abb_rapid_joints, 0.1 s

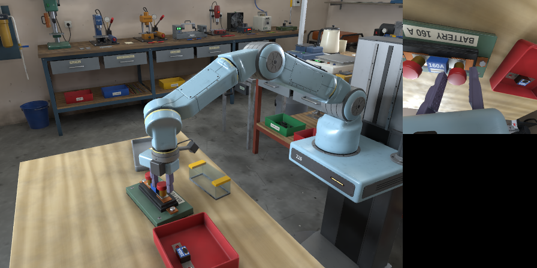R joints -2 58 8 56 -29 78 -44, 733 59 930, -1 0 -100, -51 86 0, 40. Torso joints 527. Base. Camera 945 729 1399, -38 -82 -42, -90 43 -2
MoveAbsJ [-1.7,58.3,7.8,56.1,-29.2,78.3,-44.1], vmax, fine, tool0;
g_MoveTo 40.1;
Set_torso [527.3];
Set_base [0.0,0.0,0.0];

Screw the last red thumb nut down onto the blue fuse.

MoveAbsJ [1.5,57.4,13.4,58.9,-33.6,76.9,-68.3], vmax, fine, tool0;
g_MoveTo 40.7;
Set_base [0.0,0.1,0.0];
